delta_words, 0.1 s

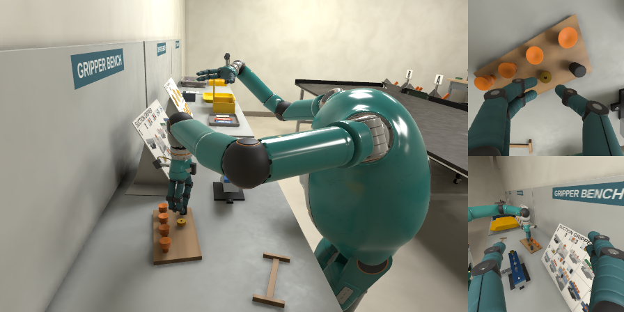R -68 157 1318, -41 13 -90, -91 -3 41, 126, tips 0 -75 146, 12 74 147, -12 74 147. L -127 454 799, 0 100 -1, 28 1 96, 28, tips 0 23 146, 12 -22 146, -12 -22 147. Base. Camera 536, 2 35 94, 100 -5 0

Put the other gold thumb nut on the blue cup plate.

R right 0 L left 1 down 8 away 1 tipaway 0 close 1t500500500i500500501m500500500 B500500500
